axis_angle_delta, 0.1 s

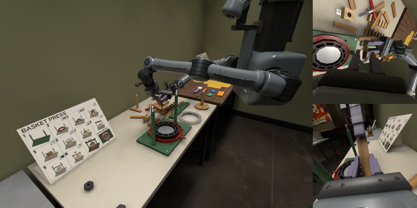R 575 -132 190, 42 90 -11, 91 -42 0, 29. L 598 -81 248, -25 -53 -81, -34 -74 59, 30. Base. Camera 516 904 664, 7 -90 -44, -100 -7 -2

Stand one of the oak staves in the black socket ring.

right position: 0.0 0.0 0.0; gripper: 0.0
left position: -0.4 -0.9 -1.4; rotation: -0.14 -0.88 0.45 0.1
base: 0.0 0.0 0.0
